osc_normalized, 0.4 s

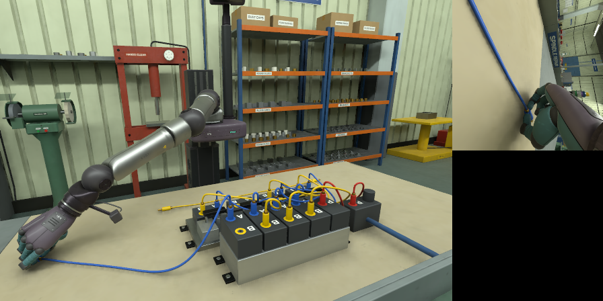R 562 -613 821, -31 -54 -79, 87 -50 0, 1, tips 17 35 106, 18 59 108, 7 44 67, -9 40 60, -21 40 54. Base. Camera 1195 -350 1212, -90 35 -25, 37 93 -3

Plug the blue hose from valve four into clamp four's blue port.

[0.001, 0.000, 0.069, 0.000, 0.000, 0.000, 1.00, 0.000, 0.000, 0.000, 0.000, 0.000, 0.000, 0.000, 0.000, -0.020, -0.006, 0.005, -0.012, -0.002, 0.007, -0.014, 0.000, 0.000, 0.000]
